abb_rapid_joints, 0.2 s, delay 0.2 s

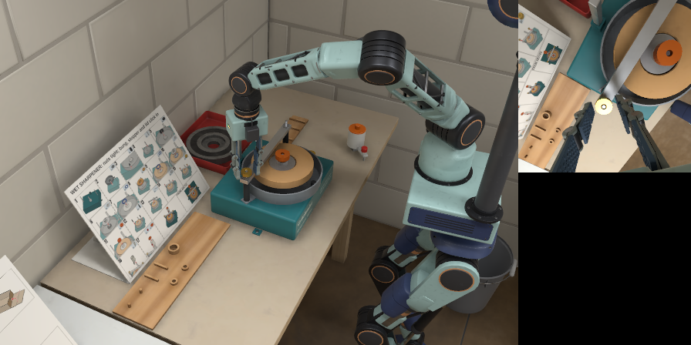R joints -53 44 -54 96 40 61 37, 528 139 978, 1 0 -100, -78 -63 0, 42. Torso joints 381. Base. Camera 90 1328 2032, 25 -72 -64, -95 -33 1
MoveAbsJ [-53.0,43.5,-54.0,96.2,39.6,60.9,37.4], vmax, fine, tool0;
g_MoveTo 42.2;
Set_torso [381.2];
Set_base [0.0,0.0,0.0];

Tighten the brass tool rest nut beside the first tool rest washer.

MoveAbsJ [-45.8,38.1,-41.9,96.4,29.3,56.5,-10.0], vmax, fine, tool0;
